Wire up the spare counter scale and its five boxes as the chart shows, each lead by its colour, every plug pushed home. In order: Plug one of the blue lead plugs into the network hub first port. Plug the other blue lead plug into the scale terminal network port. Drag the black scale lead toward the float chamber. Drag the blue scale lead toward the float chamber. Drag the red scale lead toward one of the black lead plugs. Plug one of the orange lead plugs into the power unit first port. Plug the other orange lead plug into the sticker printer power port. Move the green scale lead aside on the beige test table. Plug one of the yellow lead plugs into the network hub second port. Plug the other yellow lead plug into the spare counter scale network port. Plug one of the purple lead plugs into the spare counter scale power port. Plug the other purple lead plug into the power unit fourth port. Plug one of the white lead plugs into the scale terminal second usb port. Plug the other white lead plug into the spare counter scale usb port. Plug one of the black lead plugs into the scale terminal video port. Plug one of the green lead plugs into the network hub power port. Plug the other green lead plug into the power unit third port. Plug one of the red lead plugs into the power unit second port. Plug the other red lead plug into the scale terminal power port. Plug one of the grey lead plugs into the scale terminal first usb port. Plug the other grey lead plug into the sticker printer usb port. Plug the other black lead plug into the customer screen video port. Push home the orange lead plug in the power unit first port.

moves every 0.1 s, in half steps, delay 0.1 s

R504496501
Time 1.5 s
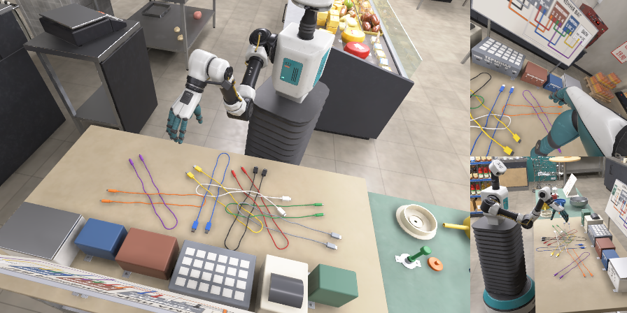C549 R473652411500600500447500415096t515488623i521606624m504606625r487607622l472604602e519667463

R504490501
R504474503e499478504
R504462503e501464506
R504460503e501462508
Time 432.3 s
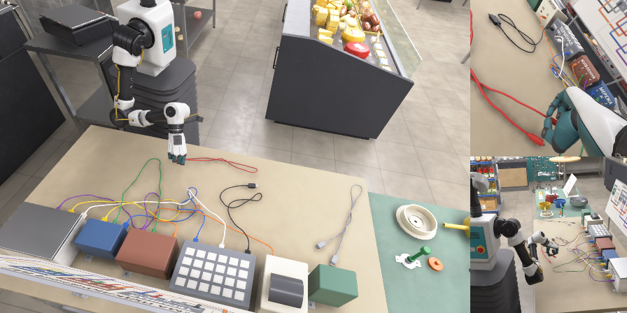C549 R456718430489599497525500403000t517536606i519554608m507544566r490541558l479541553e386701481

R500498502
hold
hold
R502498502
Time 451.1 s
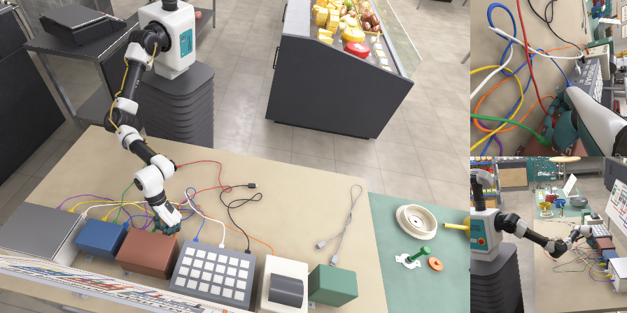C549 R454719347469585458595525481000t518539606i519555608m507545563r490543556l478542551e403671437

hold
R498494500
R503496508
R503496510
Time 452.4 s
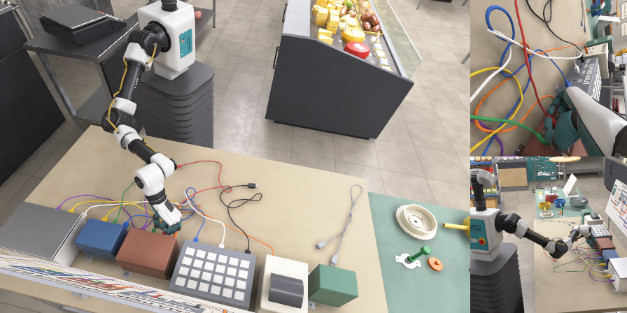C549 R454716348468585458594525478002t517535606i518559608m507543571r490540562l478540556e402671437

R509430520501526492500m499500502r500500502l500500502
R516428527499532490500r500500501l501500502
R524432534499536490500r500500501
R526448544499536490500m500500501
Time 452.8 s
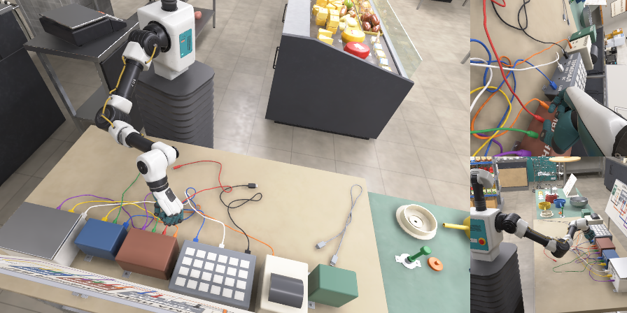C549 R457702353465587466588518457006t517532607i518563608m506543574r490540566l479540558e398667436

R527464554500536488500l500499501
R525484566500538488500
R522498576498538488500l500500501
R513514591497538490500i500499500
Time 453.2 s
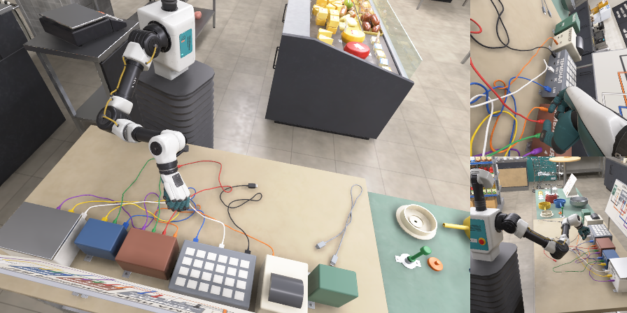C549 R462698364465590474577511437007t517532607i518563608m506543574r490540566l478539559e398669438

R504526600497534492500
R497534605497532492500
R489538604497528492500
R481540602497526493500
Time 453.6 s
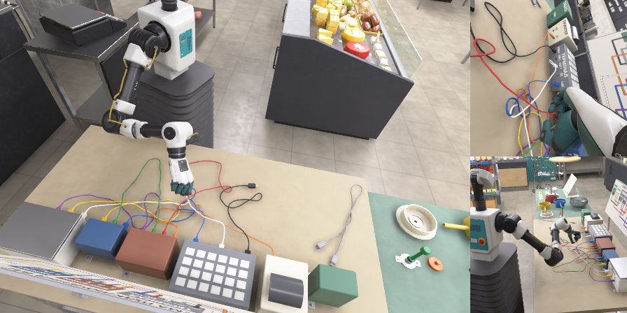C549 R463704384466592479560504420006t517532607i518562608m506543574r490540566l478539560e396680447

R478540598497522495500
R480536586498518498500
R482530570498514498500
R488516541
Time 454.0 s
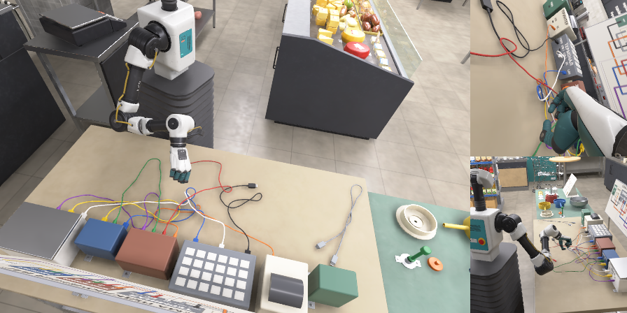C549 R458712403467593482548500412006t517532607i518562608m506543574r490540566l478539560e394692464

hold
hold
hold
hold
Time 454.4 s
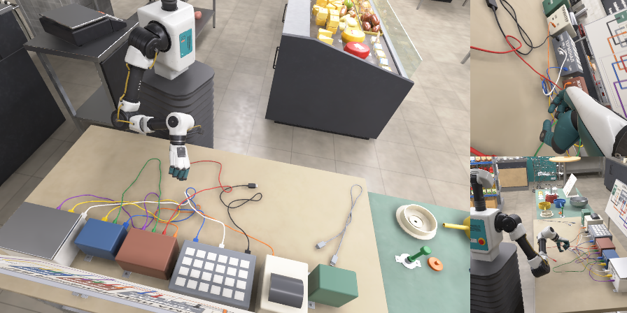C549 R457714406467593482546499411006t517532607i518562608m506543574r490540566l478539560e394695469

hold
R504498503
R504500503
R504500503
hold
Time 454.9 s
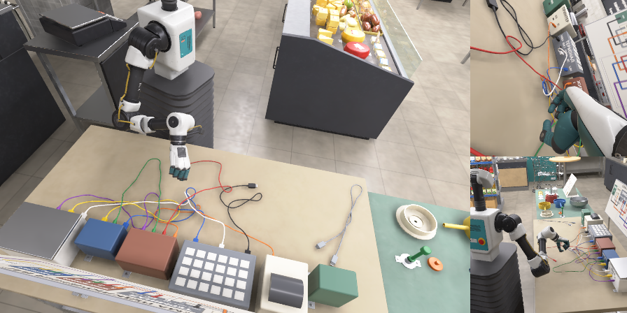C549 R457714406467593482546500411006t517532607i518562608m506543574r490540566l478539560e395695470

hold
hold
B497502500
B488509500
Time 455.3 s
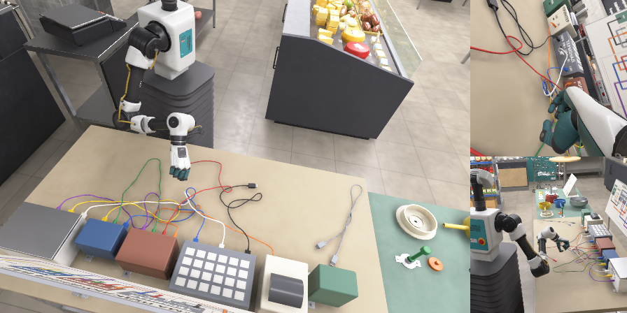C549 R458714406467593482546500411006t517532607i518562608m506543574r490540566l478539560e395695470

B476518500
B468525499
B465527499
B470523500
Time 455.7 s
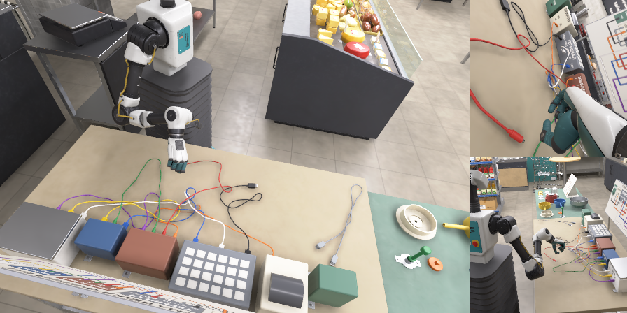C549 R453714419467593482546500411006t517532607i518562608m506543574r490540566l478539560e391696480

B480516500
hold
hold
hold
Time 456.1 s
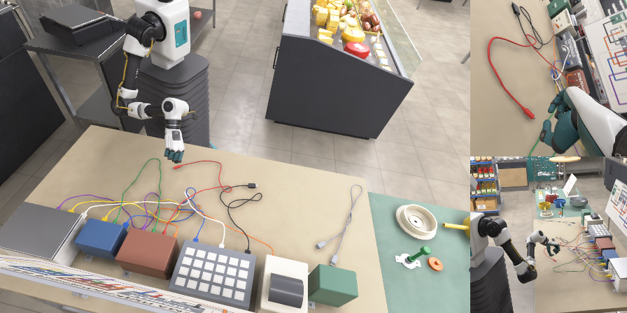C549 R449713428467593482546499411006t517532607i518562608m506543574r490540566l478539560e387695490

hold
hold
hold
hold
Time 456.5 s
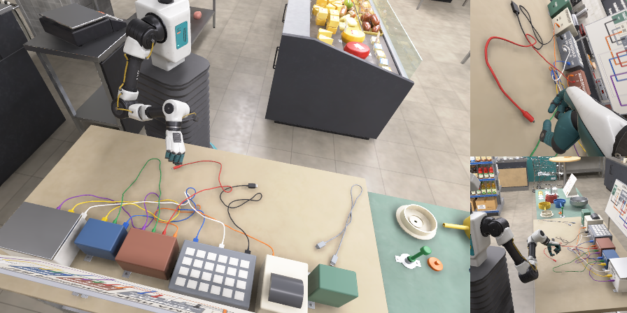C549 R450714427467593482546500411006t517532607i518562608m506543574r490540566l478539560e387695490

hold
hold
hold
R504500503503500494500
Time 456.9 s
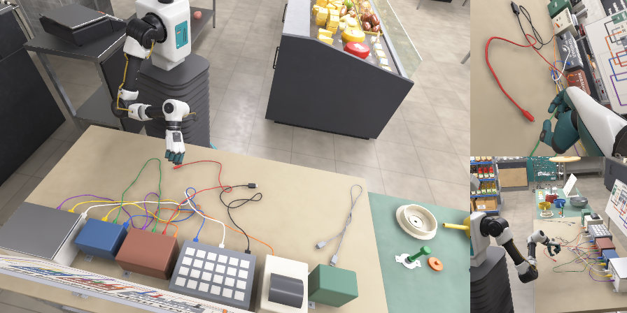C549 R450714427467593482546500411006t517532607i518562608m506543574r490540566l478539560e387695490

R505504505506500487500
R507510507508500483500
R511518508511498481500
R515528510511498479500
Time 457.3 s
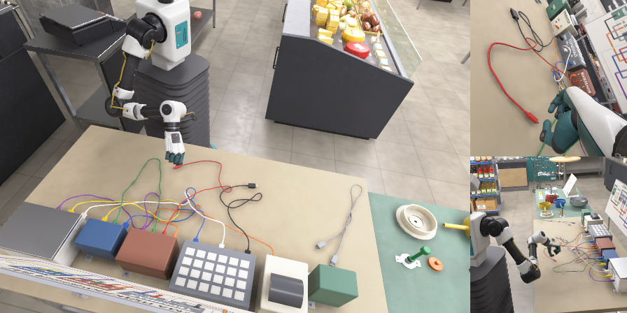C549 R451716427475596487546500411006t517532607i518562608m506543574r490540566l478539560e382692488

R517534510511500479500
R517540510508500483500
R515544510506500489500
R511540508
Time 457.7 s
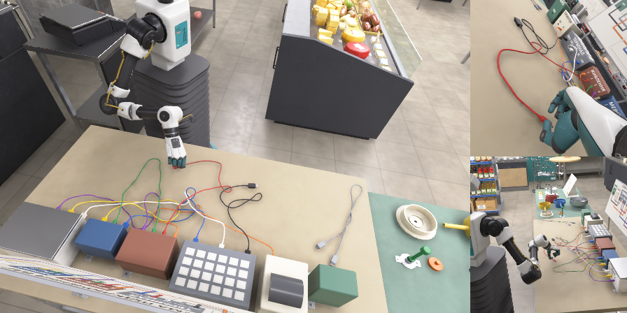C549 R455724429488599493547500412006t517532607i518562608m506543574r490540566l478539560e377689487

R507528505
R504512503
R502504502
hold
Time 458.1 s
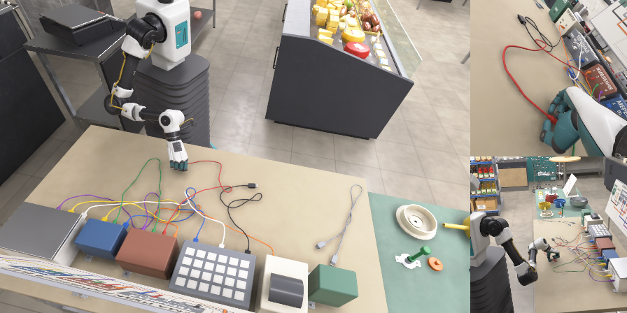C549 R456729430489599494546499411006t517532607i518562608m506543574r490540566l478539560e379693492

hold
Rt500505500i500495501
hold
hold
Ri500495501
